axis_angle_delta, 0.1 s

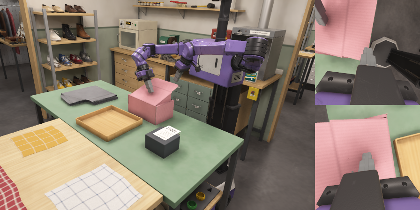R 521 -69 158, -9 49 -87, 98 18 1, 0. L 369 -24 221, 8 -41 -91, -98 -19 0, 0. Base. Camera 1216 920 607, -55 -73 -41, -81 59 5

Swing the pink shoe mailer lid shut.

right position: -0.4 -0.1 -1.7; rotation: -0.70 0.47 0.54 0.2
left position: 0.9 -5.8 -4.1; rotation: -0.88 -0.47 0.07 0.5
base: 0.0 0.0 0.0
